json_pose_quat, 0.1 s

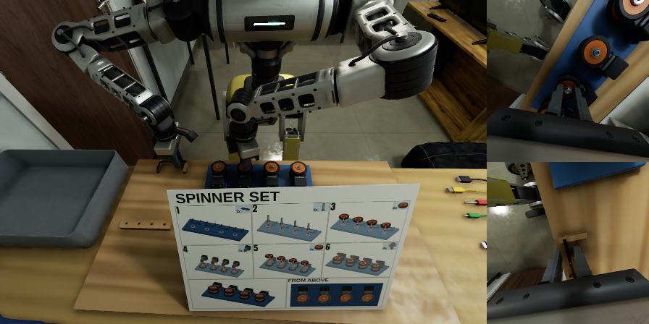R 253 -289 30, 0 0 -100, 100 1 0, 24. L 302 -61 79, 0 -1 -100, 94 35 0, 19. Base. Camera 701 -24 593, -62 -6 -78, -5 100 -4
{"right": {"position": [0.253, -0.289, 0.030], "rotation": [0.000, -0.704, -0.710, 0.000], "gripper": 0.024}, "left": {"position": [0.302, -0.061, 0.079], "rotation": [0.005, 0.570, 0.822, -0.005], "gripper": 0.019}, "base": [0.000, 0.000, 0.000]}

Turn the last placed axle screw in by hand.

{"left": {"position": [0.301, -0.062, 0.079], "rotation": [0.004, 0.761, 0.649, -0.004], "gripper": 0.008}}
